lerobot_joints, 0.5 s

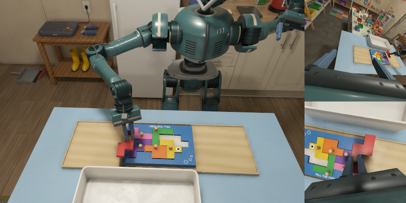R joints 69 64 -67 99 -102 76 10, 523 -326 103, 32 13 -94, 39 -92 1, 13. L joints 104 130 -40 144 -51 70 22, 237 330 385, 84 -23 -50, -17 -97 17, 110. Torso joints 403. Base. Camera 1092 -220 847, -72 -2 -69, -3 100 0
{"right_j1.pos": 69.5, "right_j2.pos": 64.2, "right_j3.pos": -67.0, "right_j4.pos": 99.5, "right_j5.pos": -101.9, "right_j6.pos": 75.8, "right_j7.pos": 10.2, "right_grip.pos": 12, "left_j1.pos": 103.8, "left_j2.pos": 130.2, "left_j3.pos": -40.1, "left_j4.pos": 143.8, "left_j5.pos": -50.9, "left_j6.pos": 70.2, "left_j7.pos": 22.1, "left_grip.pos": 100, "t1.pos": 402.5, "forward.pos": 0.0, "left.pos": 0.0, "turn_left.pos": 0.0}

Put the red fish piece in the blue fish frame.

{"right_j1.pos": 70.9, "right_j2.pos": 58.7, "right_j3.pos": -68.4, "right_j4.pos": 100.6, "right_j5.pos": -91.0, "right_j6.pos": 78.3, "right_j7.pos": -25.4, "right_grip.pos": 0, "left_j1.pos": 103.8, "left_j2.pos": 130.3, "left_j3.pos": -40.2, "left_j4.pos": 143.8, "left_j5.pos": -50.9, "left_j6.pos": 70.1, "left_j7.pos": 22.1, "left_grip.pos": 100, "t1.pos": 402.8, "forward.pos": -0.1, "left.pos": -0.1, "turn_left.pos": 0.0}
